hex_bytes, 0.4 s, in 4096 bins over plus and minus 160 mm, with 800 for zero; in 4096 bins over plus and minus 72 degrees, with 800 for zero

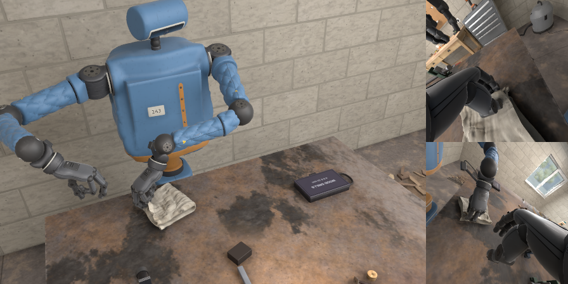R -405 701 866, 9 100 0, 99 -9 7, 42, tips 17 17 123, 26 76 124, 6 76 124, -13 40 66. L -275 842 988, 4 100 4, 75 -5 66, 8, tips 18 -38 120, 25 -63 123, 6 -62 123, -13 -40 59. Camera 873, -3 53 85, 100 5 0

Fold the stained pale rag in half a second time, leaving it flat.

8008008008008008008DE8008008008008008008008008008008008007FD844802800800800FFF8097D67FD7FD8287F98008267FC7FE7ED7E9
